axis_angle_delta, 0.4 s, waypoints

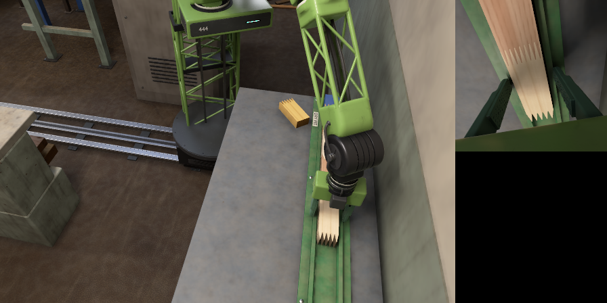R 1037 57 28, 0 0 -100, 47 88 0, 70. Base. Camera 1419 -310 793, -64 17 -74, 27 96 -1

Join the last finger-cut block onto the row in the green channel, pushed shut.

position: -0.5 0.1 2.5; rotation: 0.00 0.03 1.00 0.5
base: 0.0 0.0 0.0
